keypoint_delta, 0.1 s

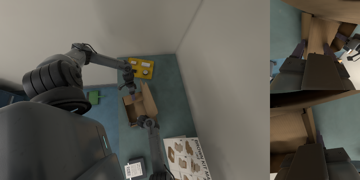R 52 955 65, 0 100 0, 31 0 -95, 13. L -21 888 287, 15 87 -48, 27 -50 -82, 67. Base. Head 66 69. Camera 1778, 0 93 36, 100 0 0

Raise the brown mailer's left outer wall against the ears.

R500507499503499488495500512 L506496480491530532490502535 B500500500 E499500
